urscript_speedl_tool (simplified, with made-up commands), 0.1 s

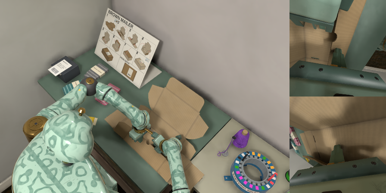R 65 1243 646, -32 80 50, 63 58 -52, 0. L -22 1200 648, -1 100 0, -71 -1 -70, 0. Base. Camera 1258, 0 79 62, 100 0 0

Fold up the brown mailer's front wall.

right: speedl(in_tool([0.000, 0.000, 0.000, 0.00, 0.00, 0.00]), a=5)
right: rq_move(255)
left: speedl(in_tool([-0.038, 0.147, -0.098, 0.00, 0.26, -1.22]), a=5)
left: rq_move(255)
set_base([0.000, 0.000, 0.00])
